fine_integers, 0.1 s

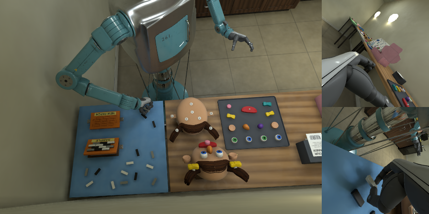R 231 -282 18, 41 -5 -91, -25 95 -16, 2, tips 18 35 106, 18 58 108, 6 45 65. L 302 410 79, 77 -63 0, -63 -77 2, 96, tips 15 12 123, 21 -106 124, 4 -106 125. Base. Camera 648 -445 1114, -33 20 -92, 63 77 -6
23127,-28159,1788,-3920,27027,-1498,184,1765,3463,10593,1825,5841,10788,647,4451,6459,30178,41035,7873,18288,-6333,18087,9600,1514,1192,12311,2122,-10562,12426,406,-10615,12531,0,0,0

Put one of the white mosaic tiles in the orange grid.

23273,-29941,2308,-1797,27175,-2673,0,1802,3746,10439,1852,5635,10640,648,4455,6446,30173,41037,7865,18291,-6331,18086,9600,1513,1192,12312,2123,-10561,12426,406,-10614,12531,-7,-8,-1
